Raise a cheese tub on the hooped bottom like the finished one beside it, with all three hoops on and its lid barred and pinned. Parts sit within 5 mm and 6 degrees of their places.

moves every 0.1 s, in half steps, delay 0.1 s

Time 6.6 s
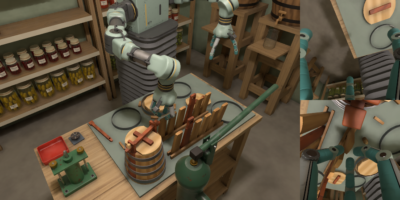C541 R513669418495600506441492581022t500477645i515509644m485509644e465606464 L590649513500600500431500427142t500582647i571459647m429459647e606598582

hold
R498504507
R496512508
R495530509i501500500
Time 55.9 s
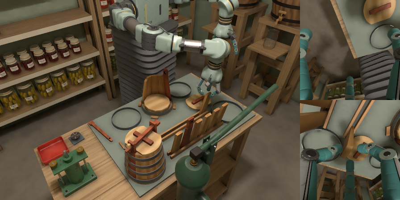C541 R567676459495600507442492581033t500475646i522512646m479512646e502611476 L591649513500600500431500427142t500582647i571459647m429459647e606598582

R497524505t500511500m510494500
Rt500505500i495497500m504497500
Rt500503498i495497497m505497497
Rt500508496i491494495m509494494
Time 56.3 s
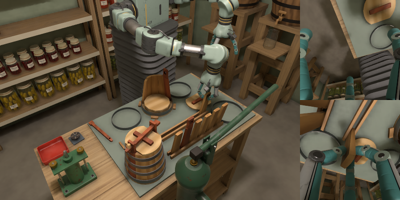C541 R567680459495600507442492581017t500483647i514509647m486508647e502613476 L590649513500600500431500427142t500582647i571459647m429459647e606598582

Rt500512494i488492492m513491492
Ri490492494
R498498504t500512494i493492495m509492494
Ri496492497m505492496
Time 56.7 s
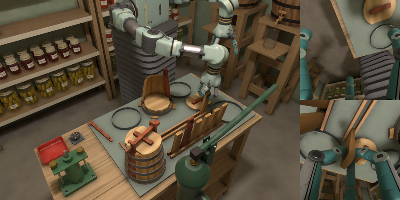C541 R567680459495600507442492581009t500484646i508508643m492507644e502614476 L591649513500600500431500427142t500582647i571459647m429459647e606598582

Ri497492497m504491496
R498496504i497491497
R497486502m503490496
R497472505
R492450512500502500500
R482430522500506500500i498491497m502490497
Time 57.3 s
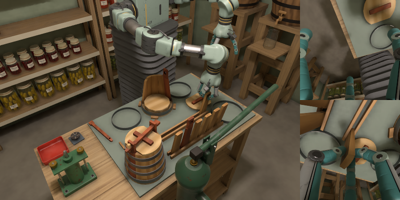C541 R567679460495600507442492581009t500484646i508507644m492507644e502612475 L591649513500600500431500427142t500582647i571459647m429459647e606598582

R468424533498520501500
R454432542498536501500e447476475
R445452541497558502500t500513494i499491498m502490497e443494474
R440470534497576502500
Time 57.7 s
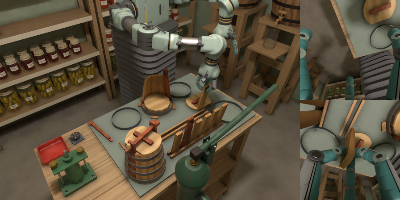C541 R564669463495600507448492585009t500483646i508507644m492506644e497607473 L591649513500600500431500427142t500582647i571459647m429459647e606598582

R441486526494590502500t500514493i500491498m501490497
R443494522494596502500
R444498519494600502500
R444498519496602501500i501490497m500490497
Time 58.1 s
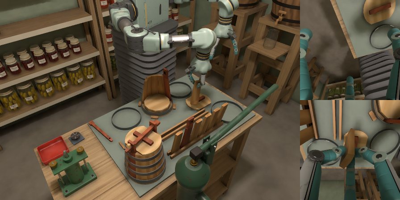C541 R555666467497600506487494599009t500483646i508506644m492506644e486609469 L590649513500600500431500427142t500582647i571459647m429459647e606598582

R445500518496602501500
R445500518497600502500
R447500517498596501500
R448498515498592501500
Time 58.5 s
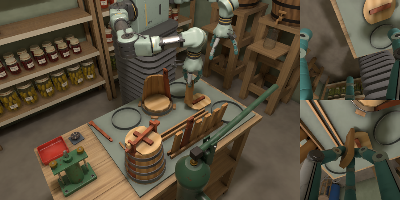C541 R546667470499600504544497590009t500483646i509506644m492506644e475613466 L590649513500600500431500427142t500582647i571459647m429459647e606598582

R450500517497588500500
R451498516497586500500
R451500516499582498500
R451498516499578498500
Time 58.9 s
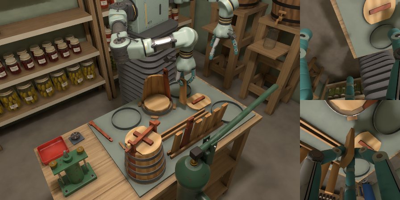C541 R539667472501600503580498560009t500483646i509506644m492506644e467617465 L590649513500600500431500427142t500582647i571459647m429459647e606598582

R450500517499572498500
R448500521499566498500
R446506535500556497500
R448510547500544497500
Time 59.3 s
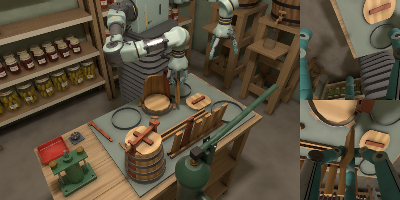C541 R531667474503600501596497527009t500483646i509506644m492506644e459621465 L590649513500600500431500427142t500582647i571459647m429459647e606598582

R457512552500530497500
R469510548
R483506534
hold
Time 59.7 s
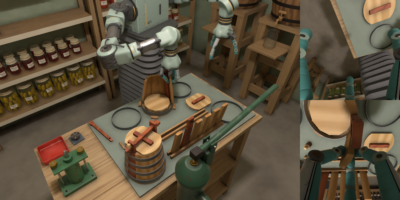C541 R525670481505600501599495511009t500483646i509506644m492506644e455624465 L590649513500600500431500427142t500582647i571459647m429459647e606598582

hold
hold
hold
R499498508
R500500510500502500500
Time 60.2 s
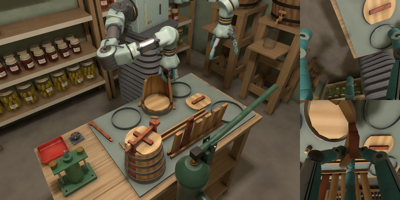C541 R524670482505600501599495510009t500483646i509506644m492506644e455625465 L590649513500600500431500427142t500582647i571459647m429459647e606598582

R500506513
R501512514
R500520513
R499524508
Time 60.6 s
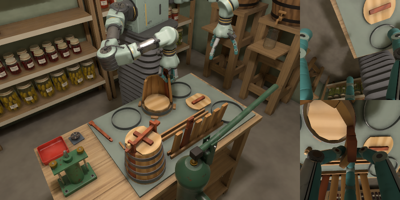C541 R524671484505600501599495509009t500483646i509506644m492506644e455626466 L590649513500600500431500427142t500582647i571459647m429459647e606598582

R499528506
R500528503498500501500
R500524503
R500520503t500512494i500494498m500493498
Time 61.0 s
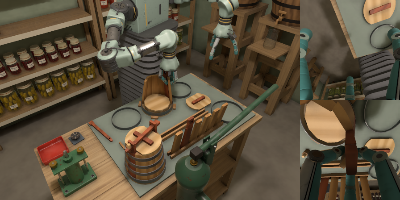C541 R524675484505600501599495509009t500483646i509506644m492506644e455628466 L590649513500600500431500427142t500582647i571459647m429459647e606598582

Rt500504498i500498499m500497499
Rt500499500i501500500m499500500
R500500503500500500500t500498500i502501500m498501500
Rt500497500i504501500m497502500
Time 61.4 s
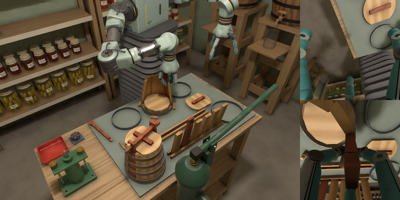C541 R524678484504600500599496509011t500481647i509507644m492507644e455630466 L590649513500600500431500427142t500582647i571459647m429459647e606598582

Rt500496499i505502500m495502500
Rt500493500i509504502m490505502
Rt500496500i509504502m490504502
Ri507504502
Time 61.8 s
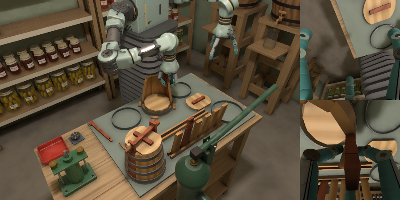C541 R524678484504600501599496509024t500476646i515509644m485510645e455630466 L590649513500600500431500427142t500582647i571459647m429459647e606598582

Rm495502501
Ri503501501
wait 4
R500486503
R500472503
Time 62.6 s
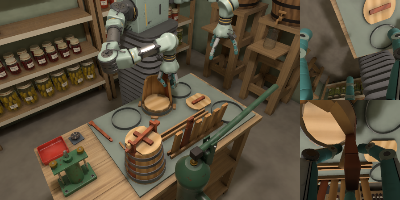C541 R524678484504600501599496509034t500475647i522512646m479513646e455630466 L590649513500600500431500427142t500582647i571459647m429459647e606598582

R498446504
R497424502
R495406504
R497394502
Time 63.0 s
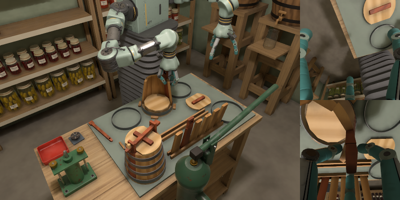C541 R524673484504600500599496509034t500475647i522512646m479513646e455627466 L590649513500600500431500427142t500582647i571459647m429459647e606598582

R498390504
R500392503
R501410504
R500430503
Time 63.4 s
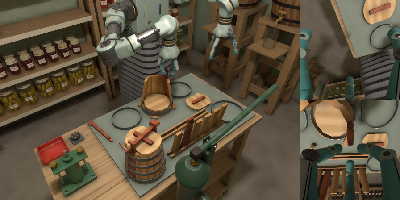C541 R524655484504600500599496509034t500475647i522512646m479513646e457615464 L590649513500600500431500427142t500582647i571459647m429459647e606598582

R499458506
R498476504
hold
hold
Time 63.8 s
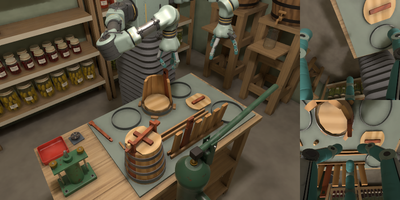C541 R524649484504600501599496509034t500475647i522512646m479513646e458612464 L590649513500600500431500427142t500582647i571459647m429459647e606598582

hold
hold
hold
hold
R502498503
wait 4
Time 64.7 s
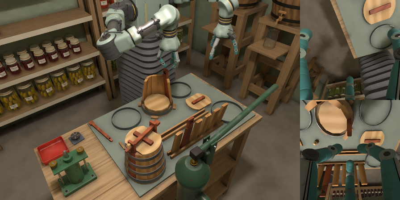C541 R524649484504600501599496509034t500475647i522512646m479513646e458612464 L590649513500600500431500427142t500582647i571459647m429459647e606598582

B500499505
B499498518
B498496537
B497494553
B497492563
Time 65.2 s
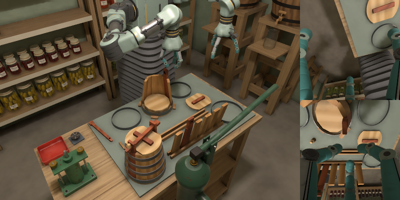C541 R529649485504600501599496514034t500475647i522512646m479513646e464612463 L594649517500600500435500424142t500582647i571459647m429459647e606598587

B497492565
B498493559
B498494546
B499497527
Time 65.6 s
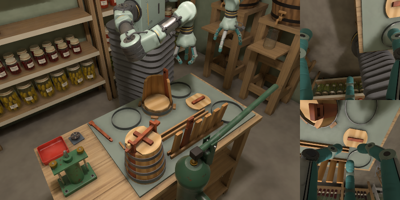C541 R547649494504600501594496532034t500475647i522512646m479513646e489612459 L605649538500600500451500413142t500582647i571459647m429459647e603598609

hold
hold
hold
hold
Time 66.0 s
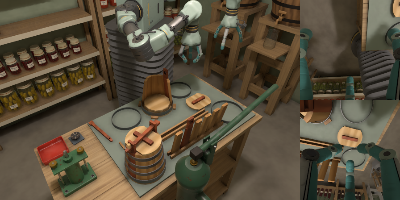C541 R550649495504600502593496535034t500475647i522512646m479513646e491612459 L606649541500600500453500412142t500582647i571459647m429459647e603598611

R496498488500492500500
R491498469500482500500
R482496435497464500500
R474496406497448500500
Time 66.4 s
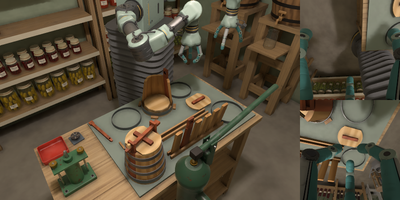C541 R549649493503600502592496540034t500475647i522512646m479513646e488611458 L606649541500600500453500412142t500582647i571459647m429459647e603598611

R467496381496436498500
R466496366496428498500
R463498361496424498500
R464498358496420498500
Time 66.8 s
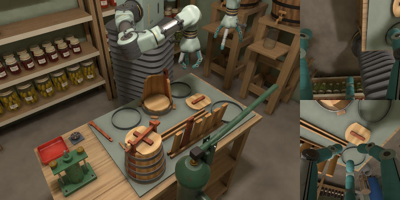C541 R545649478504600502578496563034t500475647i522512646m479513646e479608456 L606649541500600500453500412142t500582647i571459647m429459647e603598611

R463498356496420498500
R463496356496420498500
R463496356496420498500
R464496355494420499500
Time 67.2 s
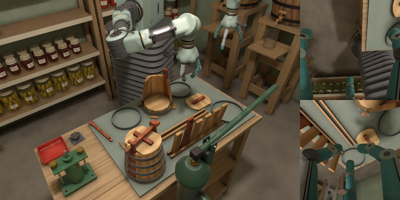C541 R539649453504600502542497591034t500475647i522512646m479513646e467604455 L606649541500600500453500412142t500582647i571459647m429459647e603598611

R461496355494420499500
R463498356494420499500
R464504358494420499500
R463516361494420499500
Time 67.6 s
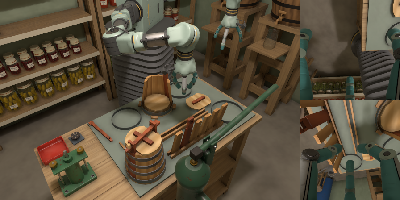C541 R535649434504600502507498600034t500475647i522512646m479513646e467602456 L606649541500600500453500412142t500582647i571459647m429459647e603598612

R464536368494424499500
R467556378494428499500
R471576393496434498500
R476590412496444498500
